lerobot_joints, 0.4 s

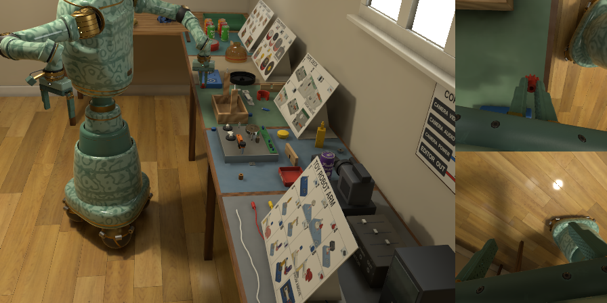R joints 107 132 -90 107 -137 123 -137, 127 -638 248, 1 1 -100, -94 35 0, 110. L joints 76 41 -93 97 99 -90 3, 469 204 70, 1 0 -100, -99 -13 -1, 12. Torso joints 347. Base. Camera 932 -2044 982, -12 86 -50, 98 17 6
{"right_j1.pos": 107.2, "right_j2.pos": 131.6, "right_j3.pos": -90.3, "right_j4.pos": 107.4, "right_j5.pos": -136.9, "right_j6.pos": 123.3, "right_j7.pos": -136.9, "right_grip.pos": 100, "left_j1.pos": 76.4, "left_j2.pos": 41.2, "left_j3.pos": -93.3, "left_j4.pos": 97.0, "left_j5.pos": 98.9, "left_j6.pos": -90.4, "left_j7.pos": 2.8, "left_grip.pos": 11, "t1.pos": 346.6, "forward.pos": 0.0, "left.pos": 0.0, "turn_left.pos": 0.0}

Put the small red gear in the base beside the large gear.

{"right_j1.pos": 107.2, "right_j2.pos": 131.6, "right_j3.pos": -90.3, "right_j4.pos": 107.5, "right_j5.pos": -136.9, "right_j6.pos": 123.3, "right_j7.pos": -136.9, "right_grip.pos": 100, "left_j1.pos": 84.2, "left_j2.pos": 53.8, "left_j3.pos": -90.9, "left_j4.pos": 103.9, "left_j5.pos": 110.1, "left_j6.pos": -98.0, "left_j7.pos": 0.7, "left_grip.pos": 8, "t1.pos": 346.6, "forward.pos": -0.1, "left.pos": 0.1, "turn_left.pos": 0.0}
